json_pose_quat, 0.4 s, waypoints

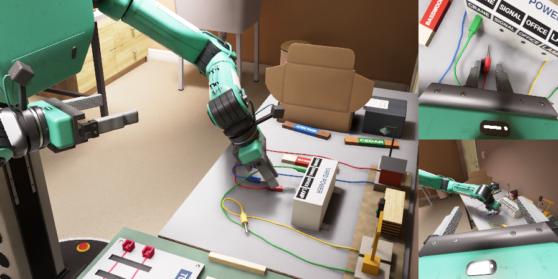R 447 -188 317, 41 91 -7, 91 -41 10, 110. L 640 130 38, 49 19 -85, 34 -94 -1, 29. Camera 897 -744 645, -38 79 -49, 90 43 -1
{"right": {"position": [0.447, -0.188, 0.317], "rotation": [0.339, -0.594, -0.427, -0.592], "gripper": 0.110}, "left": {"position": [0.640, 0.130, 0.038], "rotation": [0.053, -0.948, -0.166, -0.266], "gripper": 0.029}}

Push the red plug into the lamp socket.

{"right": {"position": [0.446, -0.188, 0.317], "rotation": [0.338, -0.593, -0.428, -0.592]}, "left": {"position": [0.644, 0.132, 0.018], "rotation": [0.052, -0.948, -0.166, -0.265], "gripper": 0.024}}
